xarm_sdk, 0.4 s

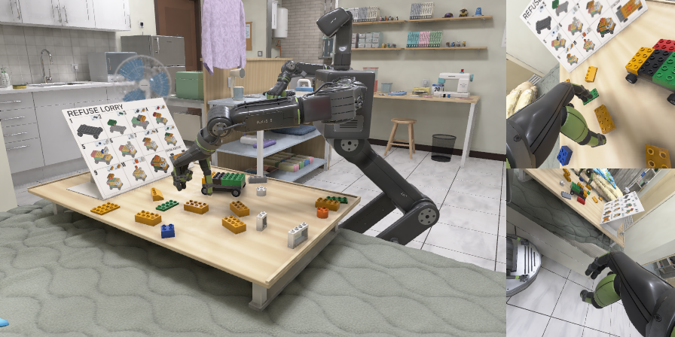R 234 -353 282, 0 0 -100, 64 77 0, 31, tips 15 24 125, 23 70 126, 6 70 125, -10 40 67, -22 39 60. L 521 484 181, -1 1 -100, -87 49 2, 80, tips 15 1 124, 23 -94 126, 6 -94 125, -10 -40 66, -21 -39 60. Base. Camera 359 1440 529, 0 -96 -29, -100 0 0
right.set_servo_cartesian([234.4, -353.5, 281.9, -179.9, 0.2, 140.2])
right.set_gripper_position(272)
right.move_thumb(15.0, 24.0, 124.5)
right.move_index(23.5, 69.8, 125.8)
right.move_middle(6.2, 69.5, 125.3)
right.move_ring(-10.0, 40.1, 66.6)
right.move_little(-21.6, 39.4, 60.0)
left.set_servo_cartesian([520.6, 484.2, 180.7, 179.1, -0.1, -119.3])
left.set_gripper_position(709)
left.move_thumb(14.8, 1.1, 124.4)
left.move_index(23.2, -93.8, 125.5)
left.move_middle(6.3, -94.3, 125.5)
left.move_ring(-9.8, -39.9, 66.2)
left.move_little(-21.5, -39.1, 59.6)
base.move(0.0, 0.0, 0.0)

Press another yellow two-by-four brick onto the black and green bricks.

right.set_servo_cartesian([234.4, -353.5, 281.8, -179.9, 0.1, 140.2])
right.set_gripper_position(274)
right.move_thumb(14.8, 23.2, 124.7)
right.move_index(23.4, 69.2, 125.4)
right.move_middle(6.2, 69.3, 125.7)
right.move_ring(-10.0, 40.1, 66.7)
right.move_little(-21.3, 39.4, 60.2)
left.set_servo_cartesian([521.0, 483.9, 147.8, 178.9, 0.3, -119.3])
left.move_thumb(14.8, 0.5, 124.5)
left.move_index(23.2, -94.0, 125.5)
left.move_middle(6.2, -94.5, 125.5)
left.move_ring(-9.9, -39.9, 66.4)
left.move_little(-21.2, -39.2, 59.8)
base.move(0.2, -0.2, 0.0)
